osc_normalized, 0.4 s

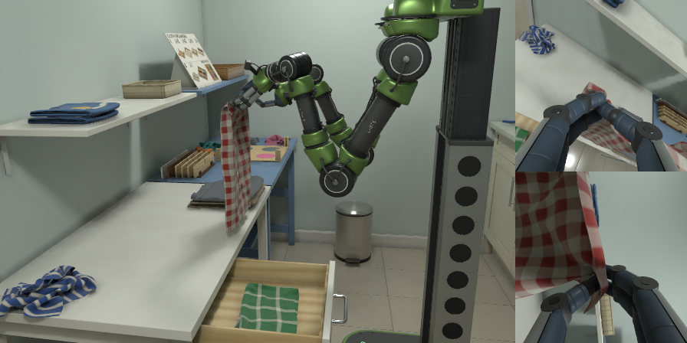R 578 -114 1268, 92 40 3, -3 -1 100, 0, tips 0 -3 145, 12 3 147, -12 4 147. L 578 117 1270, 79 -1 -62, 28 -89 37, 0, tips 0 3 145, 12 -3 147, -12 -4 147. Base. Camera 210 1484 1451, 21 -94 -28, -98 -21 -3

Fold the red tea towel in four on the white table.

[-0.138, 0.054, -0.187, -0.035, 0.070, 0.213, 1.00, 0.000, 0.000, 0.000, 0.000, 0.000, 0.000, 0.000, 0.000, 0.000, -0.128, 0.047, -0.186, 0.004, 0.208, -0.002, 1.00, 0.000, 0.000, 0.000, 0.000, 0.000, 0.000, 0.000, 0.000, 0.000, 0.000, 0.000, 0.000]
